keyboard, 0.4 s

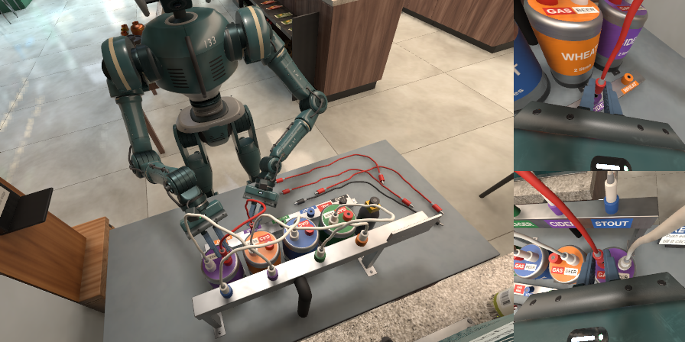R -159 637 271, 40 70 -59, -83 0 -56, 16. L -93 774 416, -34 49 -80, -92 0 39, 16. Base. Camera 868, -8 76 64, 99 10 0

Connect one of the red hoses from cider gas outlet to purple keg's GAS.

R> f2 x16 L> a1 f3 x16
